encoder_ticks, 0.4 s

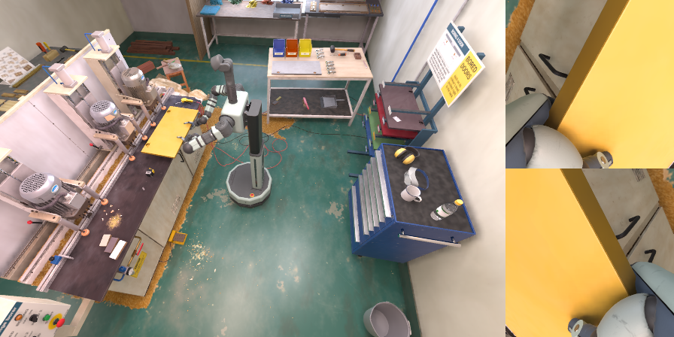R joints 70 30 61 96 -24 58 87, 596 -85 932, 96 18 20, 20 0 -98, 13, tips 14 30 101, 17 56 105, 4 56 104, -10 55 102. L joints 70 30 61 98 -23 60 86, 591 91 932, 97 -17 18, -19 -4 98, 12, tips 13 -29 102, 17 -54 105, 5 -54 105, -10 -53 103. Torso joints 822. Base. Camera -388 1240 2351, 15 -55 -82, -98 -20 -4
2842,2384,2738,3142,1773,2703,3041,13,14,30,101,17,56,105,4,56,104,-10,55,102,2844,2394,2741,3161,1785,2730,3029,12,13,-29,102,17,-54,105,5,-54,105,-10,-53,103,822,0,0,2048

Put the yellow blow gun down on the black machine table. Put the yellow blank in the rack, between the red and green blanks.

2855,2380,2711,3148,1718,2707,3022,0,16,53,90,17,30,93,4,43,99,-9,45,99,2859,2394,2717,3169,1743,2729,3015,0,16,-58,87,17,-25,92,4,-37,97,-9,-43,99,822,0,0,2048
